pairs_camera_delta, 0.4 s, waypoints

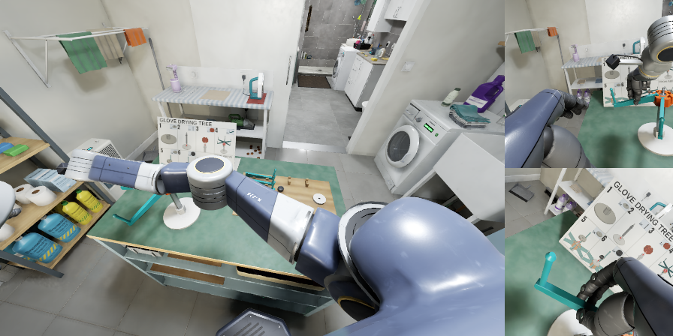R -408 61 620, -4 71 71, -2 -71 71, 4, tips 16 36 124, 25 55 126, 7 56 125, -10 43 56, -22 42 51. L -544 154 365, 43 29 85, 27 86 -43, 96, tips 15 12 123, 21 -106 124, 4 -106 125, -13 -107 122, -28 -104 102. Base. Camera 1533, 0 -73 -69

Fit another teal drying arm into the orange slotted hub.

R: position x=+0 y=+4 z=+4 rotation rx=+0.0 ry=-0.4 rz=+0.5 grip=-4 thumb thumb_x=+5 thumb_y=+25 thumb_z=-11 index index_x=-5 index_y=-15 index_z=-6 middle middle_x=-1 middle_y=-10 middle_z=-5 ring ring_x=+0 ring_y=+0 ring_z=+0 little little_x=+0 little_y=+0 little_z=+0 | L: position x=+0 y=+0 z=+0 rotation rx=+0.0 ry=-0.1 rz=+0.1 | base forward=+0 left=+0 turn_left=+0.0
